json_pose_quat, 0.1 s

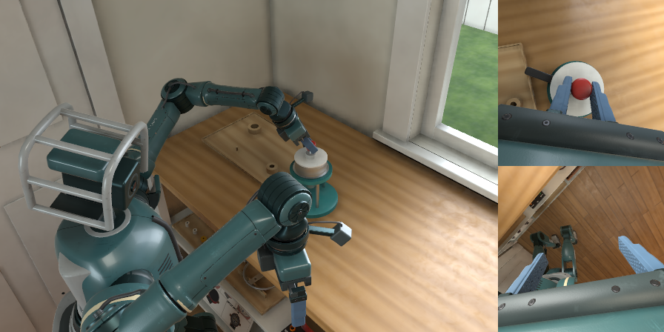R 351 -327 391, 0 0 -100, 0 -100 0, 110. L 580 274 213, 54 1 -84, 3 -100 1, 29. Base. Camera 231 -828 1079, 11 77 -63, 98 -20 -7
{"right": {"position": [0.351, -0.327, 0.391], "rotation": [0.001, -1.000, -0.001, 0.000], "gripper": 0.110}, "left": {"position": [0.580, 0.274, 0.213], "rotation": [0.001, -0.959, -0.018, -0.283], "gripper": 0.029}, "base": [0.000, 0.000, 0.000]}

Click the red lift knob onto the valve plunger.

{"right": {"position": [0.353, -0.327, 0.391], "rotation": [0.001, -1.000, -0.001, 0.001]}, "left": {"position": [0.580, 0.275, 0.218], "rotation": [0.004, -0.961, -0.018, -0.274], "gripper": 0.000}}
